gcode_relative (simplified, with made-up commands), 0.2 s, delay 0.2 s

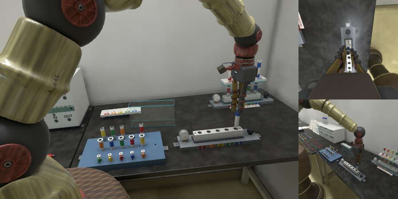R 275 -689 953, 1 -1 -100, -96 29 -1, 14. Base. Camera -278 -142 1352, 86 -28 -43, -35 -93 -9

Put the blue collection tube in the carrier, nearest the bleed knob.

G91 G1 X-0.4 Y0.3 Z-2.1 A0.0 B0.0 C0.0 S6.8
